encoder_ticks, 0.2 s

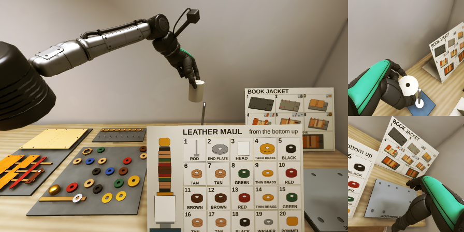R joints 88 110 -55 128 -92 78 -144, 379 -425 251, 0 0 -100, 97 -26 0, 96, tips 15 -12 123, 21 106 124, 4 106 125, -13 107 122, -28 104 102. L joints 120 14 -96 51 116 -59 29, 658 -41 329, -14 -44 -89, -96 29 0, 32, tips 16 -14 124, 15 -78 125, 6 -45 63, -10 -43 56, -22 -42 51. Torso joints 229. Base. Camera 158 6 465, 87 6 -49, 7 -100 -1
3054,3298,1425,3504,997,2939,411,96,15,-12,123,21,106,124,4,106,125,-13,107,122,-28,104,102,3416,2204,960,2627,3363,1373,2380,32,16,-14,124,15,-78,125,6,-45,63,-10,-43,56,-22,-42,51,229,0,0,2048

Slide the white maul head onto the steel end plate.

3055,3299,1425,3505,998,2938,410,96,15,-12,123,21,106,124,4,106,125,-13,107,122,-28,104,102,3418,2196,961,2629,3359,1376,2392,17,17,-35,121,17,-57,121,6,-45,63,-10,-43,56,-21,-42,51,229,0,0,2048
